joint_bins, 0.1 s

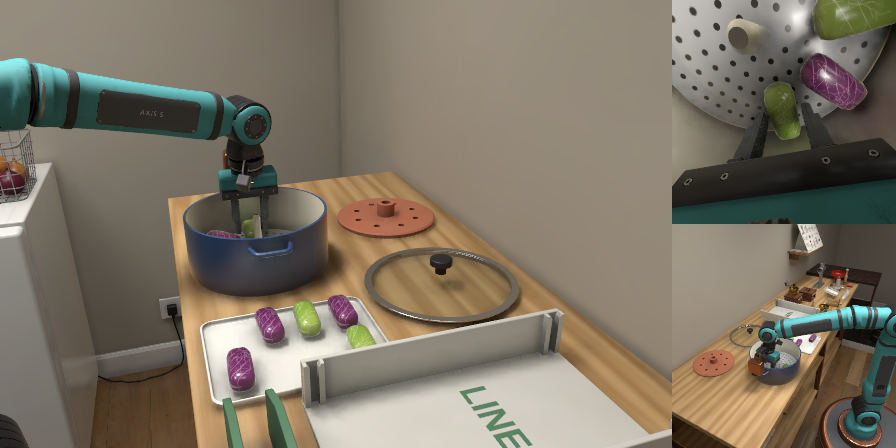R joints -8 -3 109 5 73 -68, 615 96 910, 2 8 -100, -97 26 0, 44. Camera 192 -942 1381, 48 79 -39, 85 -53 -2

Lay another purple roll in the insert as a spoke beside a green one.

130 127 122 128 135 126 102
